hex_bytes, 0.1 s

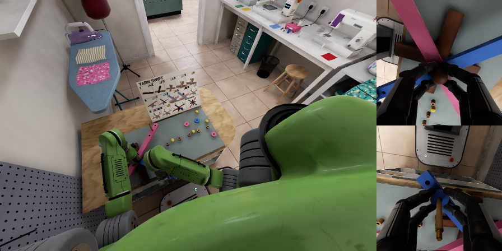R -116 713 135, 0 100 0, -83 0 -56, 13, tips 19 -14 145, 18 16 146, -18 16 146, -18 -14 146. L -301 712 207, 1 100 0, -69 0 73, 8, tips 18 13 147, 18 -11 146, -18 -10 145, -18 10 146. Base. Camera 816, 0 86 51, 100 0 0

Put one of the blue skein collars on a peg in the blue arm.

800800800800800800E1B8027EA8028008178018008168028007E8802800800800800800800FFF800800800800800800800800800800800800800800800
